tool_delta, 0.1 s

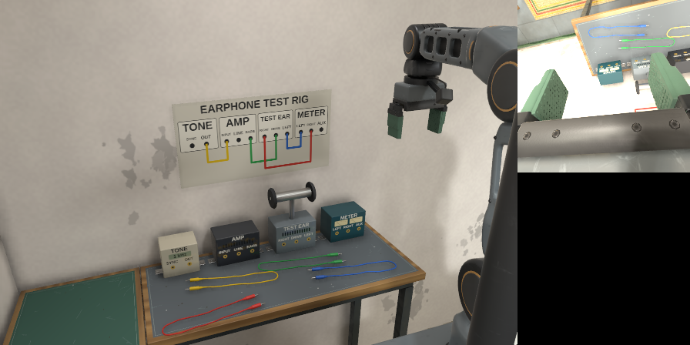R 344 263 875, 0 100 0, -96 0 -29, 94. Base. Camera 1526, -1 38 93, 100 3 0

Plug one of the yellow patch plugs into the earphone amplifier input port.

R499500500500500500500 B477499538
